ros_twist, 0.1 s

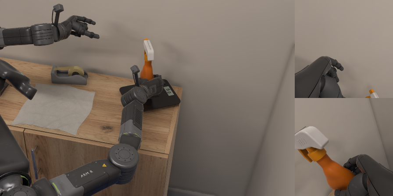R 756 177 909, 30 86 -41, 95 -32 1, 44, tips 15 18 125, 21 77 125, 4 77 125, -13 77 122, -28 72 109. L 591 310 1116, 87 -34 -36, -36 -93 1, 55, tips 15 1 124, 15 -94 125, 6 -43 74, -9 -40 66, -22 -39 60. Camera -88 -942 1990, 46 61 -64, 82 -56 6

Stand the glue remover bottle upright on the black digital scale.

right_twist: {linear: {x: -0.001, y: 0.001, z: -0.040}, angular: {x: 0.00, y: 0.00, z: 0.00}}
right_gripper: {position: 0.030}
right_thumb: {thumb_x: 0.000, thumb_y: 0.000, thumb_z: 0.000}
right_index: {index_x: 0.000, index_y: 0.000, index_z: 0.000}
right_middle: {middle_x: 0.000, middle_y: 0.000, middle_z: 0.000}
right_ring: {ring_x: 0.000, ring_y: 0.000, ring_z: 0.000}
right_little: {little_x: 0.000, little_y: 0.000, little_z: 0.000}
left_twist: {linear: {x: 0.000, y: 0.000, z: 0.000}, angular: {x: 0.00, y: 0.00, z: 0.00}}
left_gripper: {position: 0.055}
left_thumb: {thumb_x: 0.000, thumb_y: 0.000, thumb_z: 0.000}
left_index: {index_x: 0.000, index_y: 0.000, index_z: 0.000}
left_middle: {middle_x: 0.000, middle_y: 0.000, middle_z: 0.000}
left_ring: {ring_x: 0.000, ring_y: 0.000, ring_z: 0.000}
left_little: {little_x: 0.000, little_y: 0.000, little_z: 0.000}
